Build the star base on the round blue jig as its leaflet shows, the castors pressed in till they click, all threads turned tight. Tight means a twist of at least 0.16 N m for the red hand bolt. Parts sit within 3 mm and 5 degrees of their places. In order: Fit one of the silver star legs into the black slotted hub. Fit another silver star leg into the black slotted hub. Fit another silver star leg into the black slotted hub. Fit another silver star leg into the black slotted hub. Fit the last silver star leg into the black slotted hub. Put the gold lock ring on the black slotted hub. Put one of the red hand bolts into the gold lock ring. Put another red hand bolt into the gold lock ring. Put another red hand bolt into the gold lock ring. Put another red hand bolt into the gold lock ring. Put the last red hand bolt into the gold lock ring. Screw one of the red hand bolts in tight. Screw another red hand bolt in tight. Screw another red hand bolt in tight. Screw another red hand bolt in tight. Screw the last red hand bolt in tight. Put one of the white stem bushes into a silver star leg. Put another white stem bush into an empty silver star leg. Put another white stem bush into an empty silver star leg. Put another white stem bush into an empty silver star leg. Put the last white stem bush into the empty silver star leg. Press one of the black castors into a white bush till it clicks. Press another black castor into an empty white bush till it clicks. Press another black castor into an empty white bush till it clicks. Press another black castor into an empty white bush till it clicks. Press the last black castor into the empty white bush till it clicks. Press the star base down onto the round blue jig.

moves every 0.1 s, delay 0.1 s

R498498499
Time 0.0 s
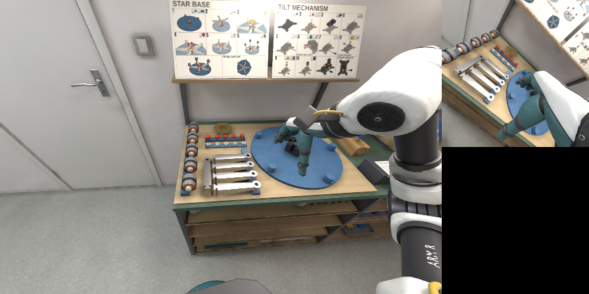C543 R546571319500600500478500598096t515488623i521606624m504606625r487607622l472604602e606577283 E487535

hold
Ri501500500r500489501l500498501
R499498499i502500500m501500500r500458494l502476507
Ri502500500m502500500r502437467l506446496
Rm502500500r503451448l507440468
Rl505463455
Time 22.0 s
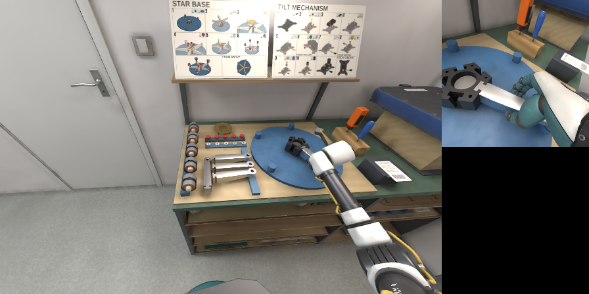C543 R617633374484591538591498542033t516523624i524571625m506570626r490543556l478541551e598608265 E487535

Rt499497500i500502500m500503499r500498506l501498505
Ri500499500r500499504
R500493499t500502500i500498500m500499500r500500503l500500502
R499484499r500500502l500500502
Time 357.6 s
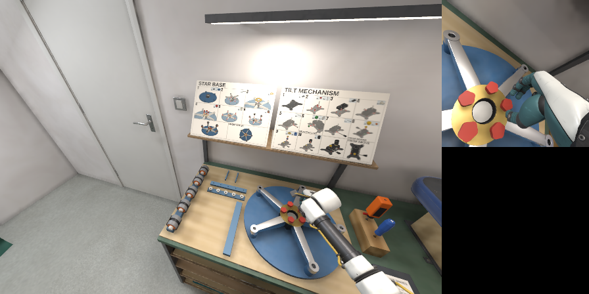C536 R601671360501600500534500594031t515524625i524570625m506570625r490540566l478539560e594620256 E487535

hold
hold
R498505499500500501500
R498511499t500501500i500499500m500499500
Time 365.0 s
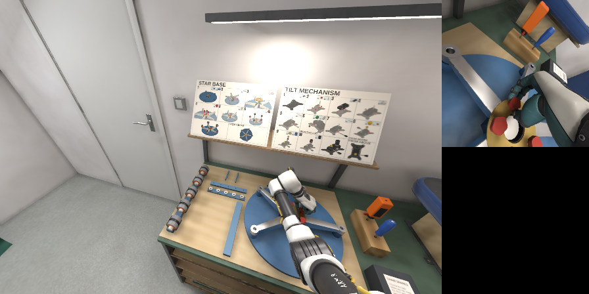C536 R601677360500600500596500470014t504533622i525558624m504565625r490542556l478542551e560623287 E487535

Rt499498500i500502500m500502500
Rt500496500i500504500m499503500
Rt504493501i500506500m500505500r499499502l500500502
Rt508493502i498506500m501504500
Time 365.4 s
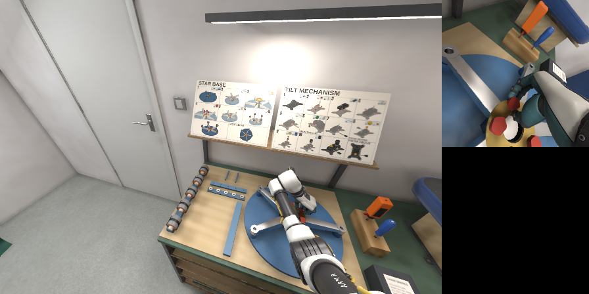C536 R601677360500600500595500470020t502530622i526563625m505568626r490542557l478541552e560623288 E487535

R499499499500500500500t509496502i497506501m501499500r500499506l501499505
Rt507499501i498503501l501500503
R499498500t504501500r500500503l500500503
Rt503501500m501500500r500500502l500500502
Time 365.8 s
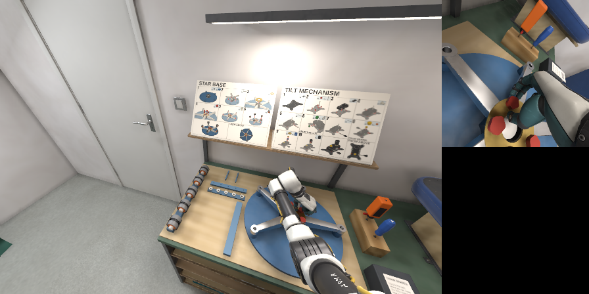C536 R601677360500600500595500469031t512524624i524569626m506569626r490540562l478540556e560622288 E487535

Rr500500502
Rr500500502
Rr500500502l500500501
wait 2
Rl501499501
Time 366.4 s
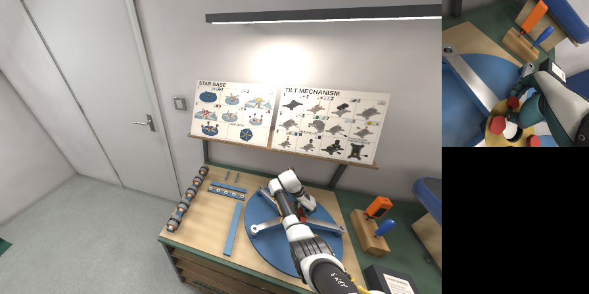C536 R601677360499600500595500469029t515525624i524569626m506569626r490540566l478540559e560622288 E487535

R500498498
hold
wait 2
R499488499t500499501i500501500
R497479501t500499501
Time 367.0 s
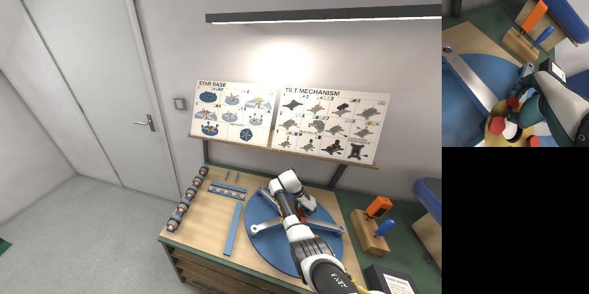C536 R601677360499600500595500469029t515525624i524569626m506569626r490540566l479539560e561622288 E487535

R485476509500495500500t500499500
R472481517500491500500
R470491518500491500500
R479501513500491500500
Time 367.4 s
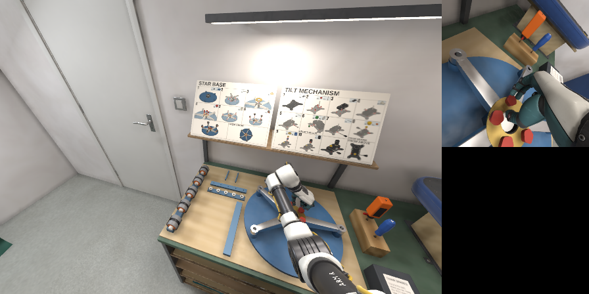C536 R595670363499600500597501475031t515524625i524570626m506569626r490540566l479539560e558622290 E487535

R490504506500475500500
R497501501501457500500
R500499497501446500500
R501497497501444500500
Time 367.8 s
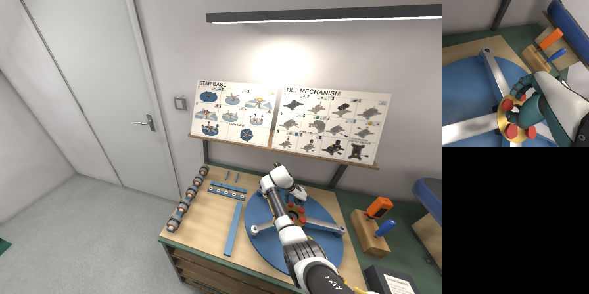C536 R590671367499600499600501509031t515524624i524570626m506569626r490540566l479539560e558626284 E487535

R500498498501444500500
R499498499501444501500
R498498500501444501500
R499497500501447501500
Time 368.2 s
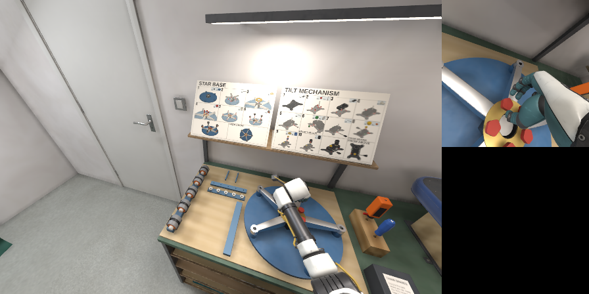C536 R590671367500600499564501577031t515524624i524570626m507569626r490540566l479539560e573630268 E487535

R499497499501466500500
R499497499501486500500
hold
hold
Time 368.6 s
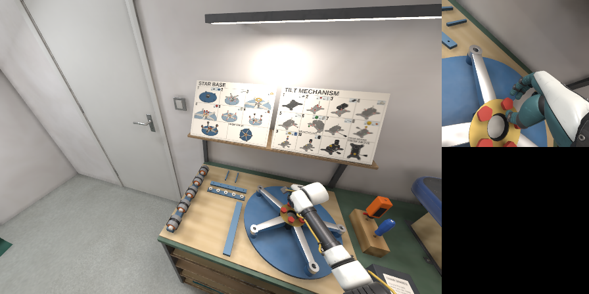C536 R590671367500600500520500598031t515524624i524570626m507569626r490540566l479539560e585625263 E487535

hold
R499505500
R499511501t500501500i500499500
R498513501
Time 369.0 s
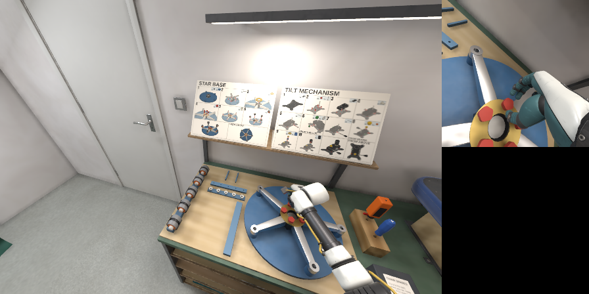C536 R590671367500600500520500598031t515524624i524570626m507569626r490540566l479539560e585625263 E487535

R498511500500497500500
R499507499500483500500
R499502499500468500500
R501498499501460500500
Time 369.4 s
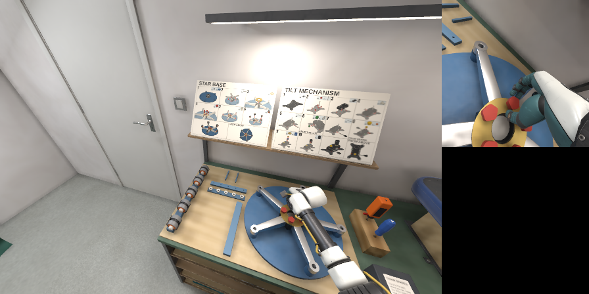C536 R590677367500600499511501599030t515524624i524569626m507569626r490540566l479539560e584625263 E487535

R500498500501458501500
R500498500500458500500
R499497500500459500500t501506499i500496499m500496499
R499497500500458500500t502525492i498487496m499487495r500500498l500500498
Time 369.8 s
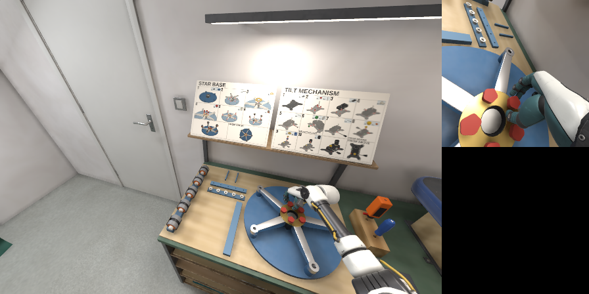C536 R590677367500600499455501589030t515524624i524569626m507569626r490540566l479539560e590618269 E487535

R499497500501459501500t501509498i499495499m500495498r500500499l500500499
R498497500501471501500t502524491i498487496m499488495r500500498l500500498
R497496500t504540479i497478492m499480491r500500497l501500497
R498497500500511499500t504543477i497477491m499480490
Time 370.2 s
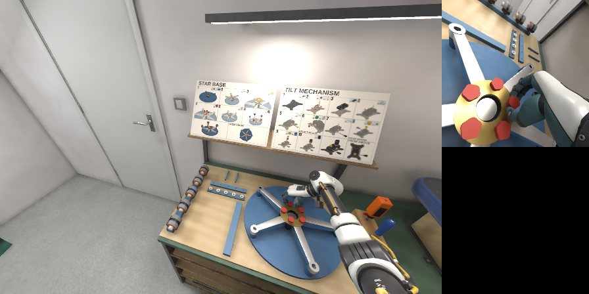C536 R590677367499600500416499555020t517530623i523565625m506564624r490540565l479539558e587612283 E487535

R498497500500530499500t504541479m500482492r500500497l501501498
R498497499500540500500t502537482i498481493m501485493r500500497l500501498
R498497500501541500500t501531487i499484495m501488495l500500498
R498497500501541500500t500523491i499488496m501491496r500500497l500500498
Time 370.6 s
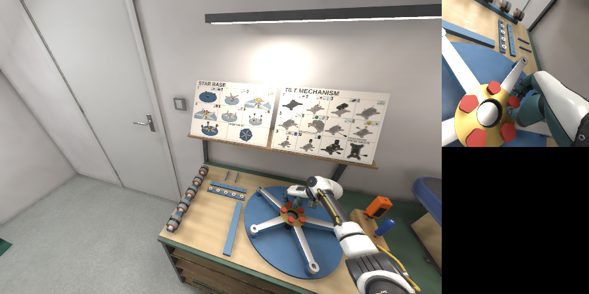C536 R590677367500600499437501578018t516531623i522564625m505563624r490540561l479540555e590616274 E487535

R498497500501542500500t499515495i499492498m501494498l500501498
R498497501500542500500t499510497i499495499m501497499r500501497l500501498
R498498501500543499500t500506498i500497499m501498499
R499498500500547499500i500498499m500498499l500501499
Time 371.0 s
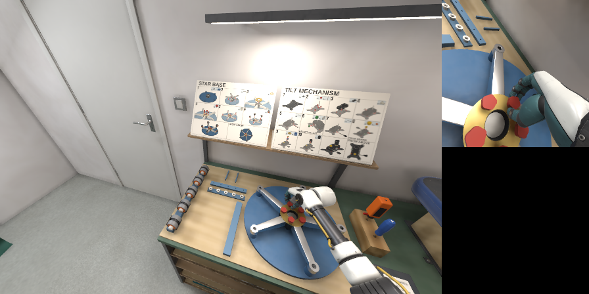C536 R589677368499600500490500599020t513529624i524564625m506565625r490540558l479541552e587623264 E487535

R499498500500549499500t502509498m500497499r499501499
R499498500500552499500t503514497i499494499m500494498r499502500
R500498500499553499500t504523493i498490497m500489496
R500498500499554499500t504527490i498488496m499487495
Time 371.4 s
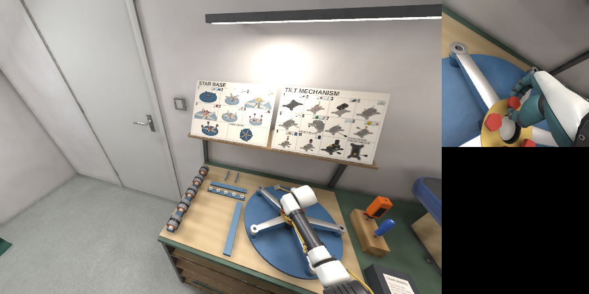C536 R590677368499600500554501584020t513529624i524564625m506565625r490541556l478542551e573630266 E487535

R500498500499553499500t504525491i498488496r500501499
R499498500499553499500t504522493i498490497m500490497
R499498499499553499500t504519494i498491498m500491497
R499498499499549499500t504517495i498493498m500493498
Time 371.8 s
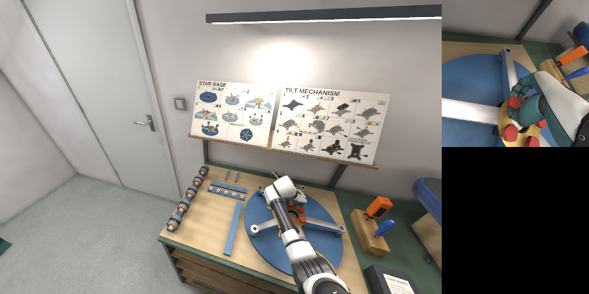C536 R590677368499600501597501525019t513530624i524563625m506564625r490543556l478542551e559628280 E487535

R499498499499545500500t503513496i499494498m500494498
R499498498499532500500t501506498i500497499m500497499
R499497498499516500500t499500500i500499500m501500500
R499498498499494500500t500498500i500502500m500502500
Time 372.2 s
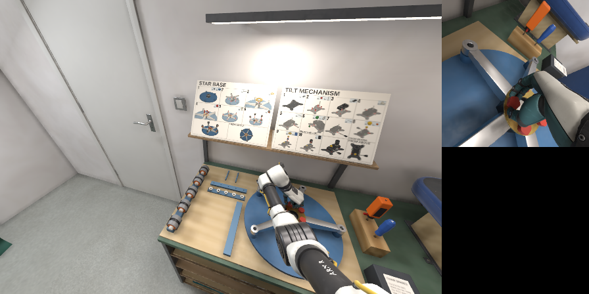C536 R590677368499600501594501465020t514530624i524564625m506565625r490543556l478542551e551617297 E487535

R499498498500475500500t500497500i500504500m500503500
R499498498500462500500
R499498498501455500500t500498500i500501500
R499498498501450500500t500498500r500500501
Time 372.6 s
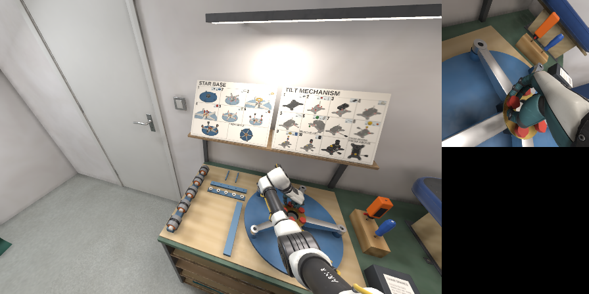C536 R590677367499600500600501491027t513527624i524568625m506568625r490543556l478542551e554623289 E487535

R499499498501448500500t501499500i499500500r500500503l500500503
R500498499501447499500r500499504l500499503
R500498499501447500500
R500498499500447500500i500501500l500499502
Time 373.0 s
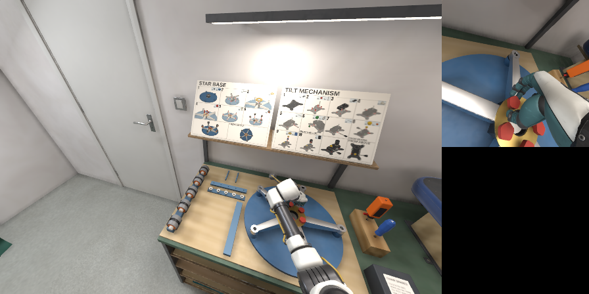C536 R590677368500600500581501558028t514525624i524568625m506569625r490542559l478541553e565631272 E487535

R500498499500448500500r500500502l501498503
R500498499501449501500t501500500l501498503
R500498499501454501500r500500502l501499504
R500498500501457501500r500500502l500500502
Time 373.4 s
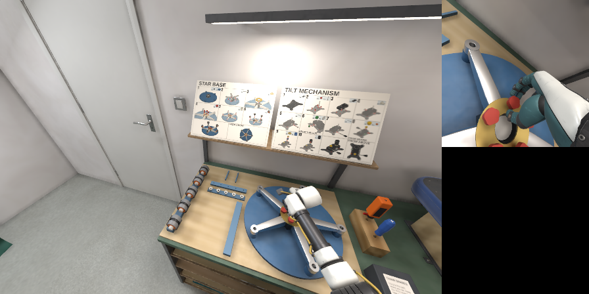C536 R589677367500600499521501598028t514525624i524569625m506569625r490542562l479539557e581627263 E487535

R500499500500459501500r500500502l500500502
R500498500500459501500
R500498500500460501500t500501500i500498500m500497500r500498503
R500498500500459500500t500503500i500496500m500496500
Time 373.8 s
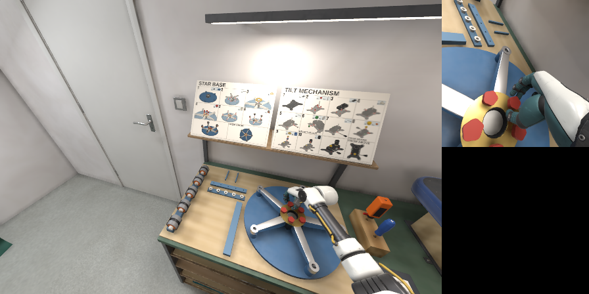C536 R589677367500600500463500593028t515525624i524569625m506569625r490542564l478539559e590619267 E487535

R500498500500458500500i500496500m500496500r500499501
R499498500500462501500t500503501i500497500m500499500
R498497499500477501500t501505499i499497499m500496498
R498497499500497500500t501517495i499493498m500491497r500500497l501501498
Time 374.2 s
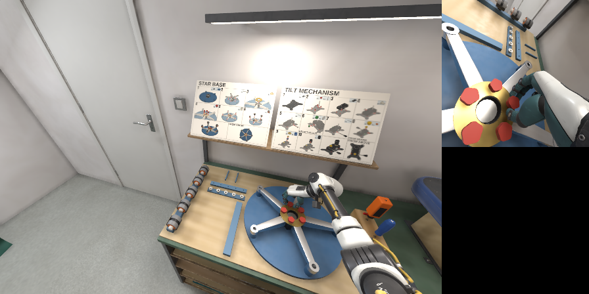C536 R590677368500600500419500558024t515527624i524565625m506566626r490540566l478539560e587613282 E487535

R499498498500519499500t502525491i499489496m500489495
R499498498500535499500t502521492i499492497m500491496r500500497l501501497
R499497498500541500500t502522493i499490497m499489496r500500497
R499497499500542500500t502520494i498491498r500500497l500500498
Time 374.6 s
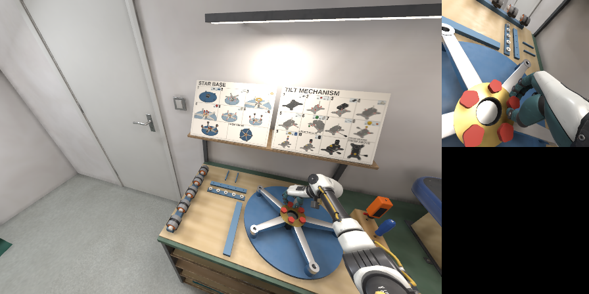C536 R590677367500600499430501572020t515529624i524564625m507564625r490540563l479540557e590615275 E487535

R498497500500542500500t503522493i498489497m499487495r500500497l500500498
R498498500501542500500r500500497l500500498
R499498499501542500500t503518495i499492498m500490497l500501498
R499498499500545499500t503514496i499495498m500492497r500501497l500501498
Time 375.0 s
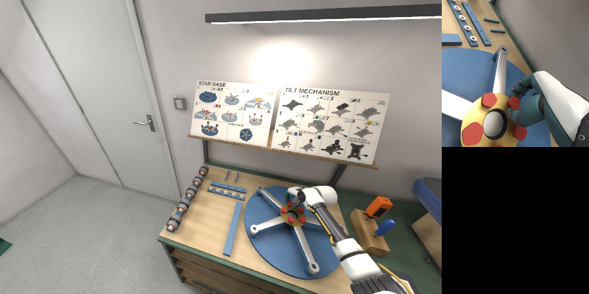C536 R589677367499600499481500598020t514529624i523563625m506564625r490540560l479540554e588621265 E487535

R499498499499548499500t503511497i499496499m500493498l500501498
R499498499499551499500t502507498i500497499m499495498l500501498
R499498499499552499500t501506499r500501499
R499498499499553499500r500502499
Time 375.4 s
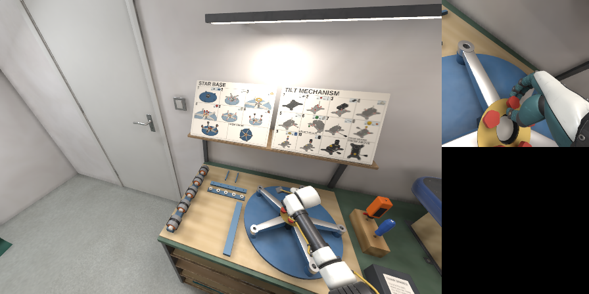C536 R590677367499600500545501589021t516528624i524564625m506565625r490541557l478541552e576629265 E487535

R499499499499554499500t501510497i499495498m500493497
R499499499499554499500t501512496i499494498m500492497
R499498499499554499500t501512497
R499498499499552499500t502517495i498492498m500490496
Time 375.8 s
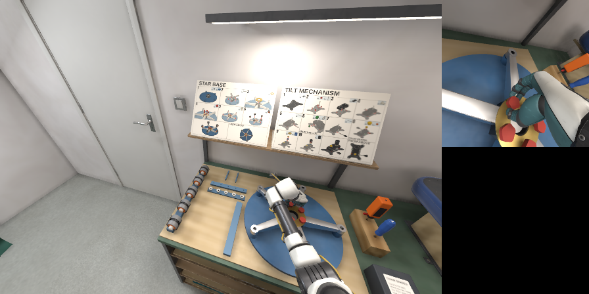C536 R590677368499600500593501536021t515528624i524564625m506564625r490543556l478542551e560629277 E487535

R499498499499547499500t503523493i498489497m500487495
R498497499499541500500t502518495i499492498m500490497
R498497498499525500500t501506499i500498499m499497499
R498498499t500498500i500501500m499501500
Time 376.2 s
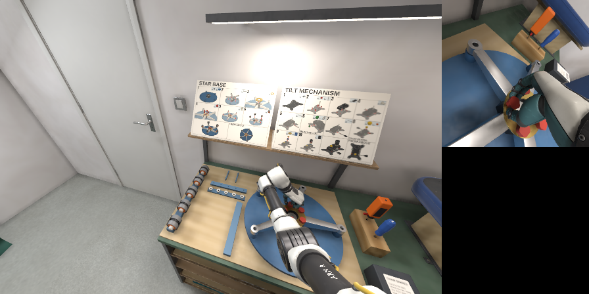C536 R590677368499600500595501470020t515529624i524563625m507564625r490543556l478542551e552618296 E487535

R498498499500502500500t500497500i500503500m500503500
Rt500497500
R498498498500500500500
R499498499
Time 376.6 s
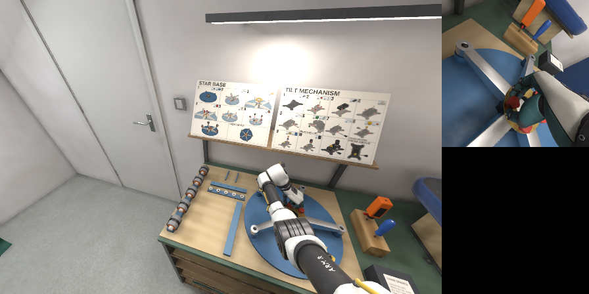C536 R590677368499600500592501461026t515526624i524566625m506567625r490543556l478542551e551615299 E487535

hold
hold
R500498498500484500500m499499499
R500498498501468500500
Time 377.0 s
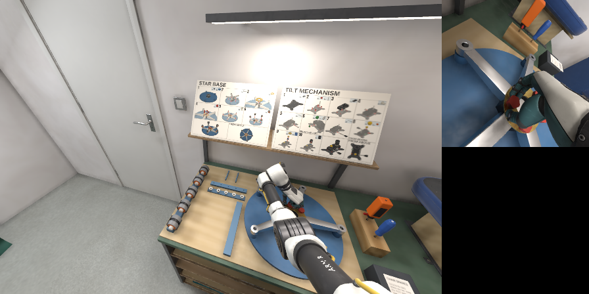C536 R590677368499600500592500462027t515525624i524567625m506568625r490543556l478542551e551615299 E487535

R500499497501458500500
R500498498501453500500
R499498498500448500500
R499498499500446500500m501501501r500499502l500499501
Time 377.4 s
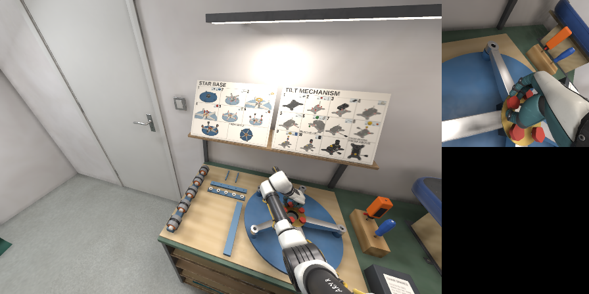C536 R590677367499600500599501514027t515525624i524567625m506567625r490543556l478542551e557627283 E487535

R499498499501445500500i500501500r500498502
R500498499501445500500r500499502l500500501
R500498499501446500500m500501500r500500502l501499503
R500498499501449501500r500500502l501499503
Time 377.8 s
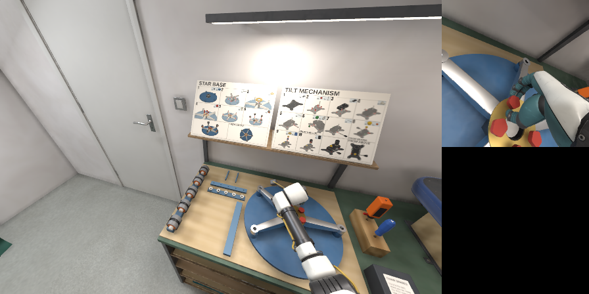C536 R590677367500600499561501579028t515525624i524567625m506568626r490541558l478541552e571630267 E487535

R500498499501452501500l501499504
R500498500501456501500i499501500r500500502l500499504
R500498500500459501500l500499502
R500498501500460501500r500500502l500500502
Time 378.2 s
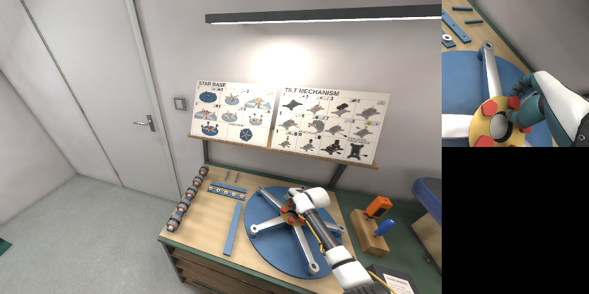C536 R589677367500600500497500600028t515525624i524568625m506569625r490541560l479539557e586624263 E487535

R500498500500460500500r499500502
R500498500500460500500t500501500m500499500r500499505l501500502
R501498500500460500500t500504500i500496500m500495500r500499504
R500498500500461501500
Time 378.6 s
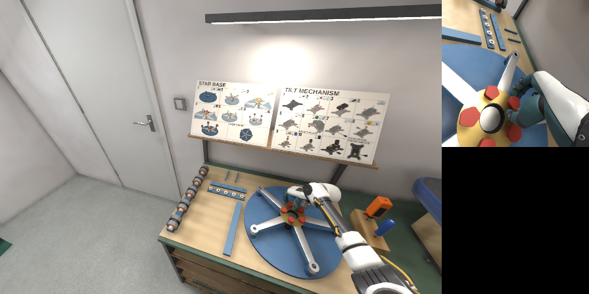C536 R590677367500600500444500583028t515525624i523569625m506569625r490541564l479539559e591617271 E487535

R499498500500462501500t500503500i500496500
R498498499500473501500t501509498i500496499m500496498r500500499l500500499
R497497499t502524492i499490497m499490495r500500497l500500498
R498497498500508499500t503532486i498487495m499486493l501500497
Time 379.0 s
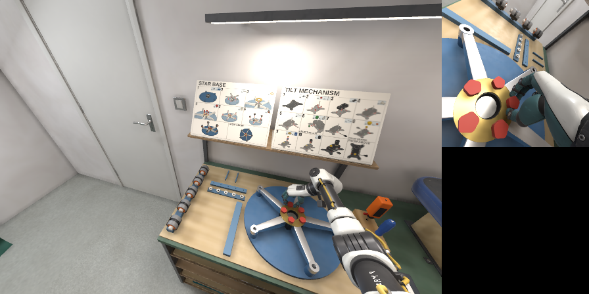C536 R590677367499600500411499546022t516528624i524565625m506564625r490540566l479539559e585610287 E487535

R499497498500526499500t502528489i498489496m500489495r500500497
R498497498500536499500t502527490i498488497m500489496r500500497l501500497
R498497499500540500500t502524491i498489497r500500497
R498497499501541500500t503521492i499490497m500490496r500500497l500500498
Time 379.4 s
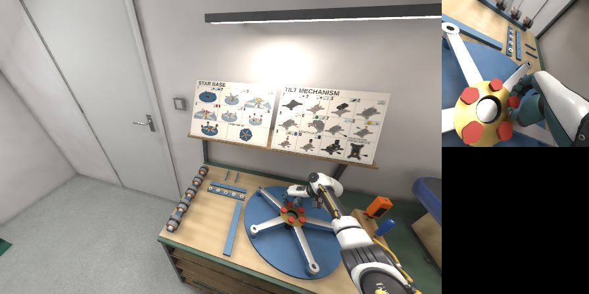C536 R590677367500600499427501568019t515531624i524565625m506564624r490540562l480539556e589614277 E487535

R498497500501541500500t503516495i499493498m500493498r500500497l500500498
R498497500501541500500t502512497i499495499m500495499l500500498
R498497500500541500500t502509498i499497499m500496499r499501498l500501498
R498498500500543500500t502508498i499498499m501497499
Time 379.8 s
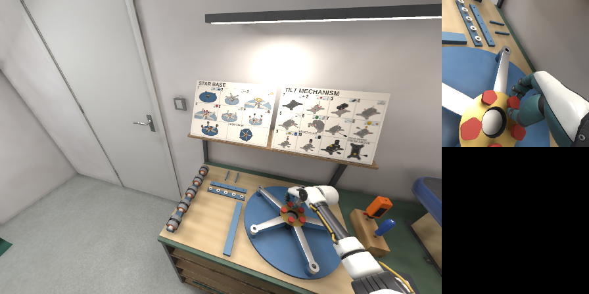C536 R590677367499600499475500597020t514530624i524565625m506564625r491540559l479539553e589621265 E487535

R498498500500546499500t502506498l500501499
R498498500500548499500r500502499l500501500
R498498500500552499500t502510497i499496499m500495498
R499498500500554499500t503516495i499493498m499492497l500501500
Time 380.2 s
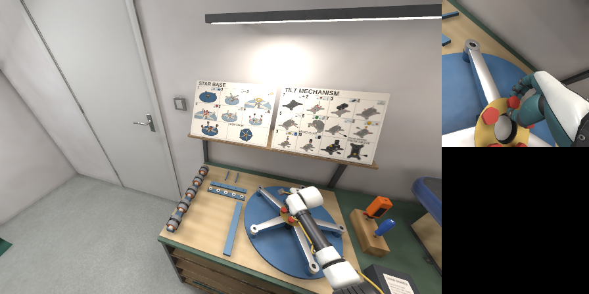C536 R590677367499600499536501593021t514529624i524565625m507564625r490541557l479540552e578628264 E487535

R499498500500556499500t504523492i498489497m499489496
R499498500500555499500t504525492l500501499
R499498500500556499500t503524492r500501499
R499498500499554499500t503523492
